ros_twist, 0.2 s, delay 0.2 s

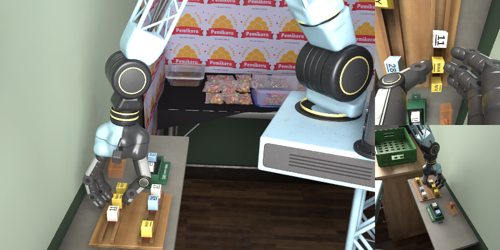R 452 361 49, 10 4 -99, 94 33 11, 16, tips 0 -20 177, 30 31 178, 0 20 180, -30 31 178. Camera -30 1165 599, 34 -86 -38, -93 -38 2

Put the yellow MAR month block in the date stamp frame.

twist: {linear: {x: -0.002, y: -0.001, z: 0.062}, angular: {x: 0.00, y: 0.00, z: 0.00}}
gripper: {position: 0.002}
thumb: {thumb_x: 0.000, thumb_y: 0.000, thumb_z: 0.000}
index: {index_x: 0.000, index_y: 0.000, index_z: 0.000}
middle: {middle_x: 0.000, middle_y: 0.000, middle_z: 0.000}
ring: {ring_x: 0.000, ring_y: 0.000, ring_z: 0.000}
